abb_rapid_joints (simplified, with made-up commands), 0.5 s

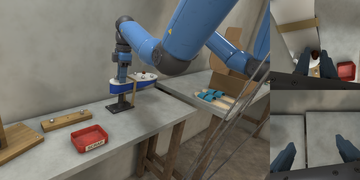R joints 25 -10 122 0 -84 156, 432 -383 193, 43 -21 -88, -7 -98 20, 94. L joints -25 22 83 0 -104 83, 524 9 164, 1 0 -100, -85 53 -1, 26. Torso joints 760. Camera 36 544 431, 55 -73 -40, -77 -64 10
T_ROB_R: MoveAbsJ [25.3,-9.7,122.4,-0.2,-84.0,155.8], v10, fine, tool0;
T_ROB_R: g_MoveTo 94.0;
T_ROB_L: MoveAbsJ [-25.0,22.1,82.6,-0.1,-104.3,83.2], v10, fine, tool0;
T_ROB_L: g_MoveTo 25.6;
Set_torso [760.2];

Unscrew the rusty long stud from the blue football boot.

T_ROB_L: MoveAbsJ [-24.9,22.2,82.5,0.1,-104.3,22.6], v10, fine, tool0;
